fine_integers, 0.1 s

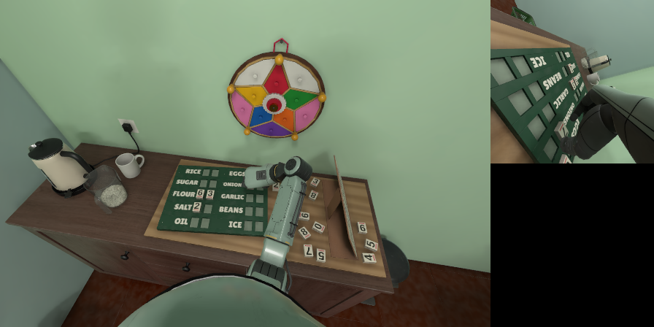R 617 -212 82, 49 -10 -87, 24 97 2, 22, tips 20 28 149, 20 85 150, 8 53 89, -13 48 80. Base. Head -16 49. Camera 106 -22 831, 63 -19 -75, -28 -96 0
61665,-21210,8241,3316,25975,-554,2221,1954,2772,14896,1974,8523,14962,775,5284,8877,-1329,4839,7956,0,0,0,-2865,8496

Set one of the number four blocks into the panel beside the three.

56306,-22438,8649,4760,25861,-927,2211,1943,2776,14905,1970,8442,15000,759,5251,8939,-1329,4838,7967,5,0,5,-2858,8496
